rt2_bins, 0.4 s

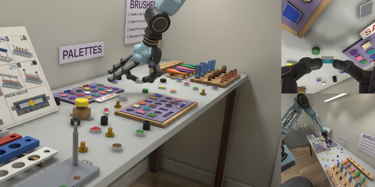R 740 -81 48, 25 -29 -92, 91 39 13, 22, tips 0 -25 158, 30 120 162, 0 20 160, -30 116 164. Camera 489 1177 375, 18 -94 -29, -98 -21 6

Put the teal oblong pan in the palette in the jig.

0 106 175 127 127 129 71 224 128 128 128 128 128 128 128 128 128 128 128 128
